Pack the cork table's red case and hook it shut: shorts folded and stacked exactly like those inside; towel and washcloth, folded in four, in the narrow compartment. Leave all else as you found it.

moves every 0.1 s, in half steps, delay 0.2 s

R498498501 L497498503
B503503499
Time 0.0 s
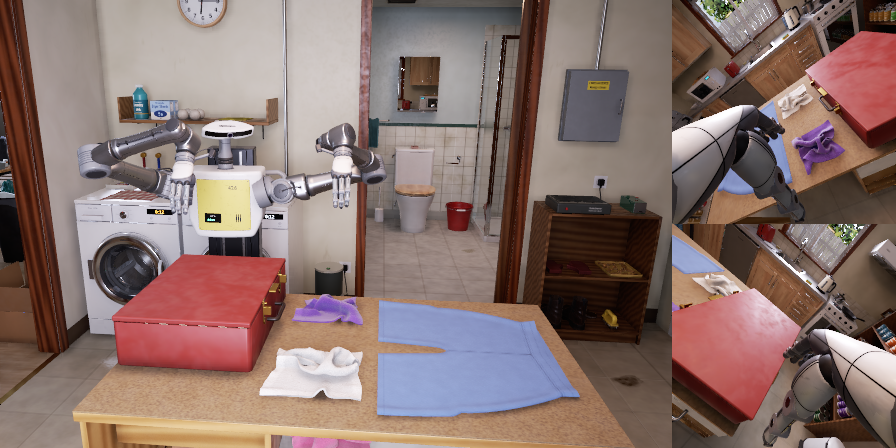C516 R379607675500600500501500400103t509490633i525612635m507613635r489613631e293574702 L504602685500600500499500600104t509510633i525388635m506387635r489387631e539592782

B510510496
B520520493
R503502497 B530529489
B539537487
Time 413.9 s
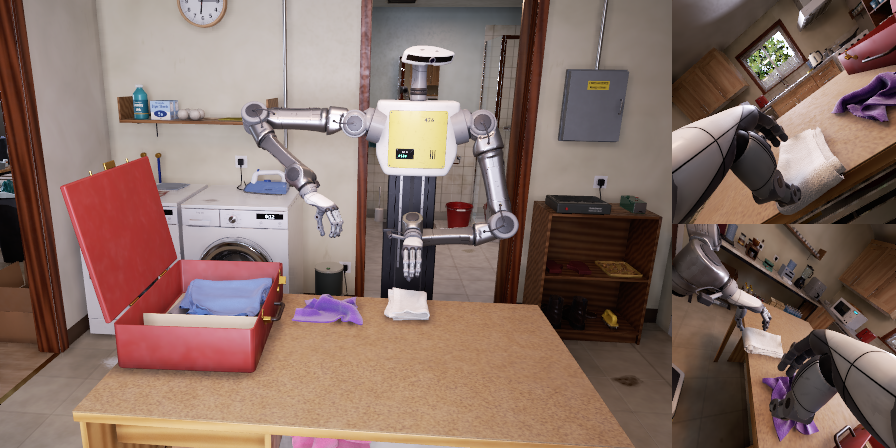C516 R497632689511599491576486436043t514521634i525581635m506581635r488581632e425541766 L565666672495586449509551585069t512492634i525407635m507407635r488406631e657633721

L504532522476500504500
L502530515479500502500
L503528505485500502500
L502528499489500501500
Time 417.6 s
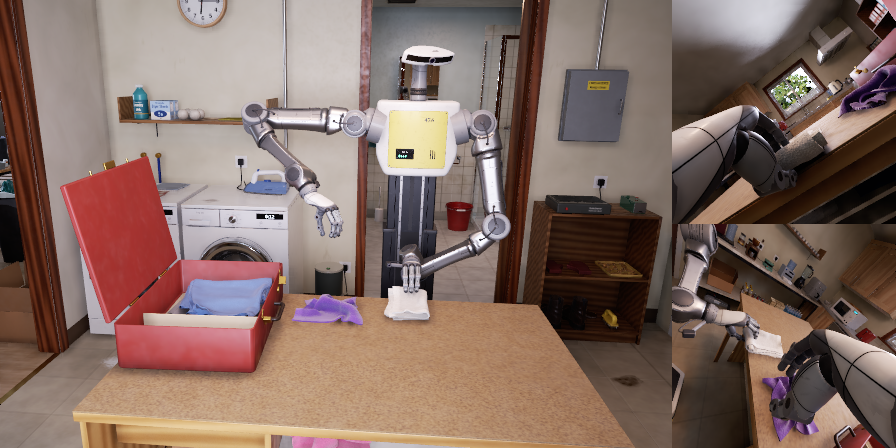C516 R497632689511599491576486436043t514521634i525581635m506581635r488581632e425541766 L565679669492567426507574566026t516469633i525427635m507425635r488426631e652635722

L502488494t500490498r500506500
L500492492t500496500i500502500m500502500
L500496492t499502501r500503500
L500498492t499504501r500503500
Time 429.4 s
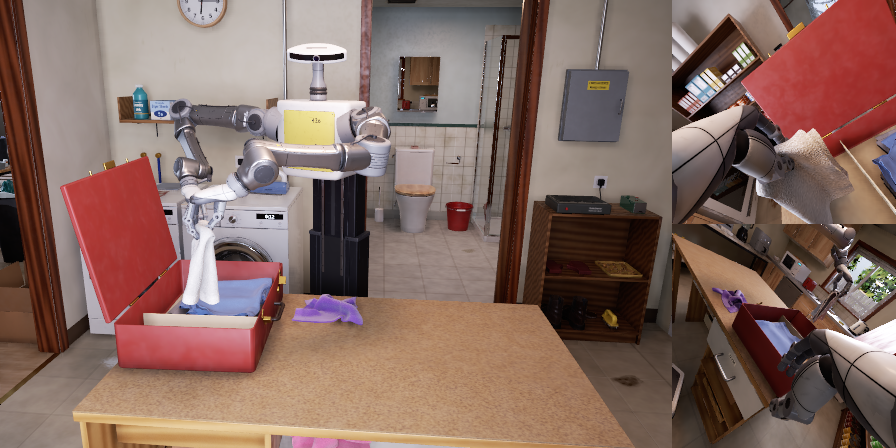C516 R373633715506599487541486410043t514521634i525581635m506581635r488581632e340541818 L408597569475597500597525499001t518456633i525438636m507439635r488446631e516554615

Lt505462478 B508486490
Lt505462478
Lt505462478
Lt505462478
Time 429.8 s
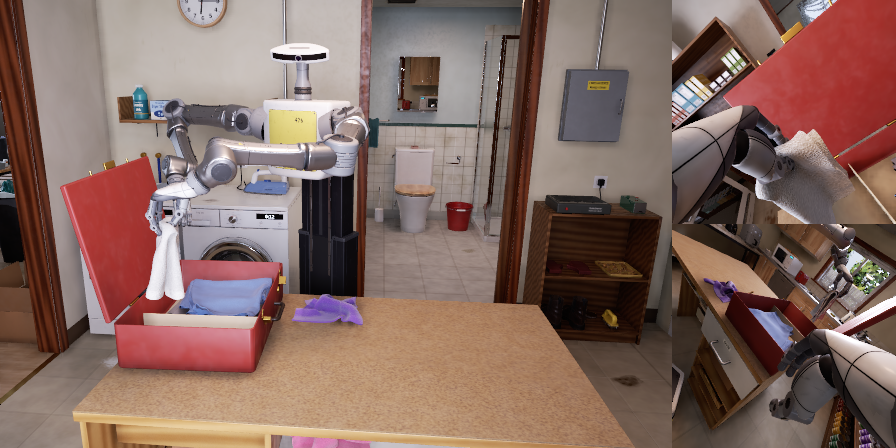C516 R362632721505599486537485408043t514521634i525581635m506581635r488581632e335541823 L391597574475597501597525495001t518456633i525438636m507439635r488446631e504554614

Lt505462478
Lt505462478
Lt505462478
Lt505462478
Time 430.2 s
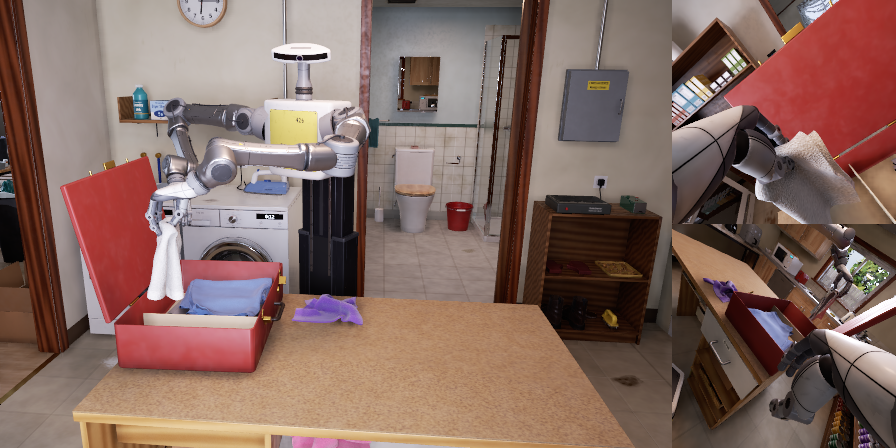C516 R363632720505599487537486408043t514521634i525581635m506581635r488581632e335541823 L392597573474597501597526495001t518456633i525438636m507439635r488446631e504554614

Lt505462478
Lt505462478
Lt505462478
Lt505462478
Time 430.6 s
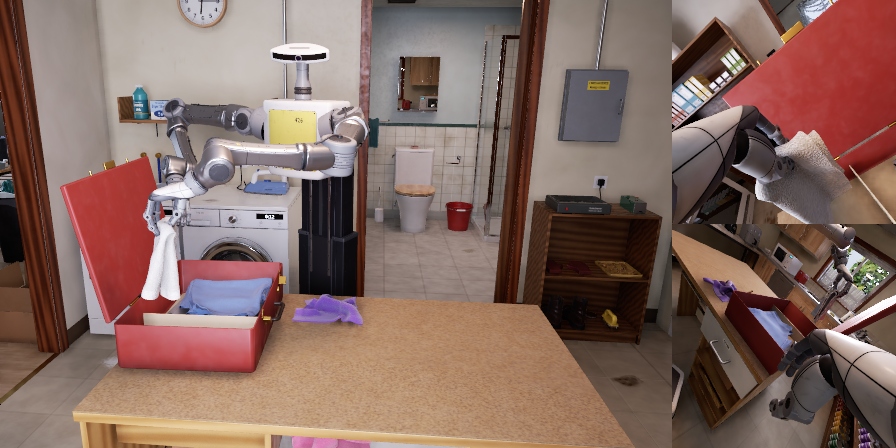C516 R362632720505599487537486408043t514521634i525581635m506581635r488581632e335541823 L391597573475597501597525495001t518456633i525438636m507439635r488446631e504554614

Lt505462478
Lt505462478
Lt505462478
Lt505462478
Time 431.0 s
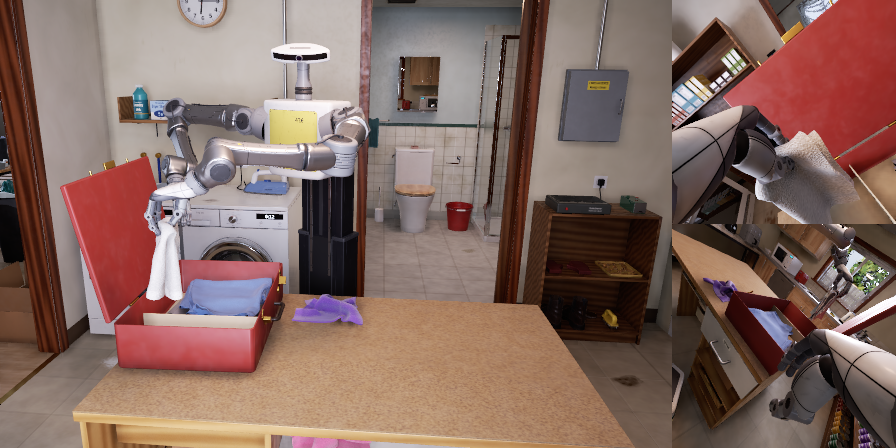C516 R363632720505599487537486408043t514521634i525581635m506581635r488581632e335541823 L391597573475597501597525495001t518456633i525438636m507439635r488446631e504554614

Lt505462478
Lt505462478
Lt505462478
Lt505462478
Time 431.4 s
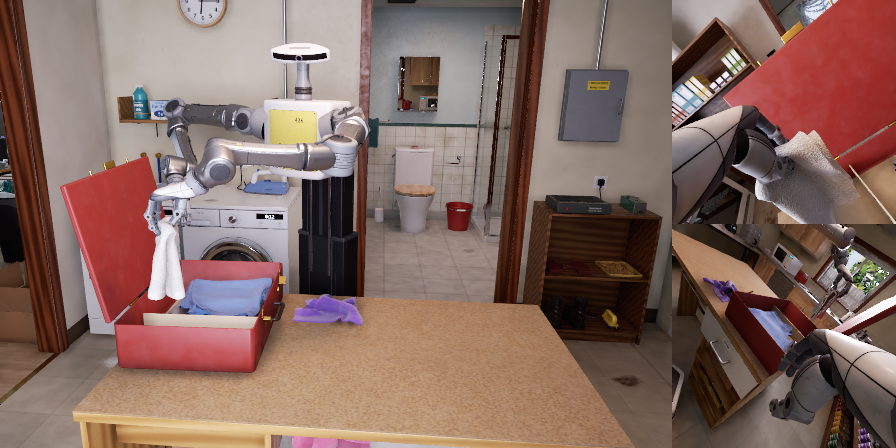C516 R363632720505599487537486408043t514521634i525581635m506581635r488581632e335541823 L391597573475597501597525495001t518456633i525438636m507439635r488446631e504554614

Lt505462478
Lt505462478
Lt505462478
Lt505462478
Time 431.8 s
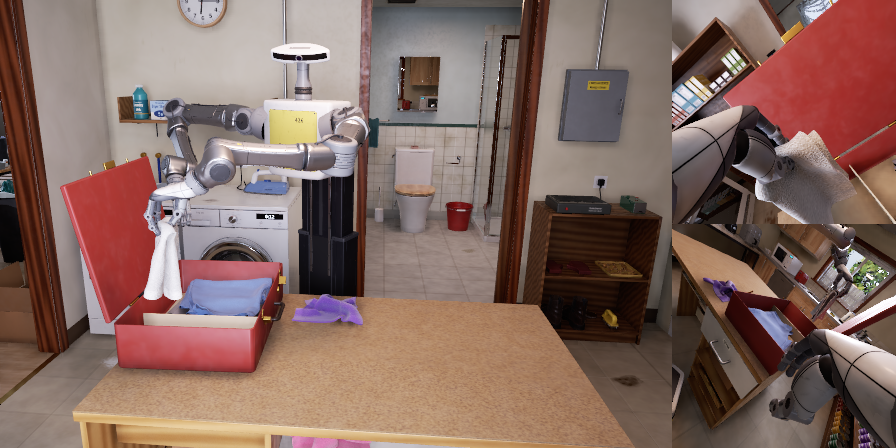C516 R363632720505599487537486408043t514521634i525581635m506581635r488581632e335541823 L391597573475597501597525495001t518456633i525438636m507439635r488446631e504554614

Lt505462478
Lt505462478
Lt505462478
Lt505462478
